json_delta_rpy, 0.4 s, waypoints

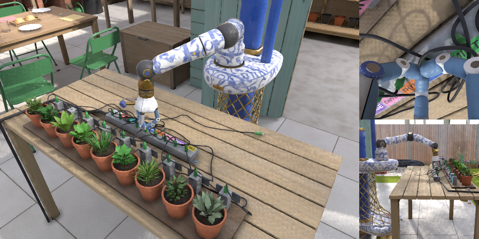R 650 -52 63, 12 -1 -99, -93 -34 -11, 0, tips 0 -3 132, 11 4 128, -4 7 132. Base. Camera 1261 596 736, -64 -50 -58, -60 80 -1

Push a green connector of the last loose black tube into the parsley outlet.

{"arm": {"position": {"x": -0.4, "y": 3.1, "z": -14.1}, "rotation": {"roll": 0.6, "pitch": 0.1, "yaw": 0.2}, "grip": 0.08, "thumb": {"thumb_x": 0.0, "thumb_y": 16.0, "thumb_z": -13.7}, "index": {"index_x": -19.7, "index_y": -8.6, "index_z": -12.1}, "middle": {"middle_x": 20.8, "middle_y": -16.0, "middle_z": -21.9}}, "base": {"forward": 0.2, "left": -0.2, "turn_left": -0.1}}
